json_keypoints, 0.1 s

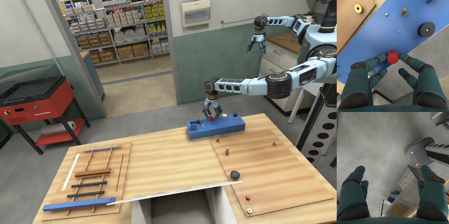R 362 -340 239, 0 0 -100, -87 50 0, 112, tips 19 -66 131, 19 66 131, -19 66 131, -19 -66 131. L 546 361 87, 0 0 -100, 99 -16 0, 26, tips 19 21 131, 19 -21 131, -19 -21 131, -19 21 131. Base. Camera 361 1186 770, 41 -69 -60, -90 -41 -14
{"right": {"points": [362.5, -340.5, 359.2, 419.1, -373.3, 239.0, 305.0, -307.5, 239.4], "thumb": [18.6, -65.9, 131.1], "index": [18.6, 65.7, 131.2], "middle": [-18.6, 65.7, 131.2], "ring": [-18.6, -65.7, 131.2]}, "left": {"points": [546.3, 361.3, 206.6, 569.3, 357.5, 86.6, 523.7, 365.0, 86.6], "thumb": [18.8, 21.4, 130.7], "index": [18.6, -21.0, 131.0], "middle": [-18.6, -20.8, 130.6], "ring": [-18.6, 20.7, 130.6]}, "base": [0.0, 0.0, 0.000]}

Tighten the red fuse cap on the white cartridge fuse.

{"right": {"points": [362.4, -340.5, 359.1, 419.0, -373.3, 238.8, 304.8, -307.6, 239.3]}, "left": {"points": [551.4, 360.1, 207.2, 574.2, 363.2, 87.2, 528.8, 357.1, 87.2], "thumb": [18.9, 20.7, 130.6], "index": [18.6, -20.5, 130.9], "middle": [-18.6, -20.9, 130.6], "ring": [-18.6, 20.6, 130.2]}}
